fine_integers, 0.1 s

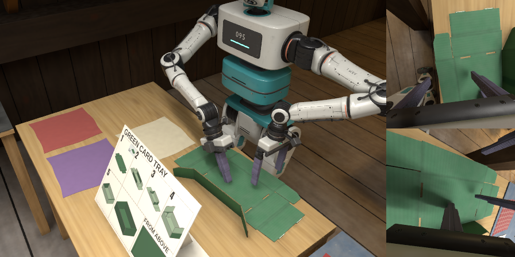R 388 225 16, 0 49 -87, -4 87 49, 0. L 273 309 34, 10 0 -99, 99 4 10, 128. Base. Camera 1053 871 920, -50 -64 -59, -79 62 0
38844,22501,1576,-593,30256,7896,0,27299,30862,3409,21267,22130,1122,12794,0,0,0

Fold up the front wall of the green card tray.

37782,23165,72,-586,30497,7961,22,27361,31001,3297,21259,22127,1080,12794,5,-7,-1
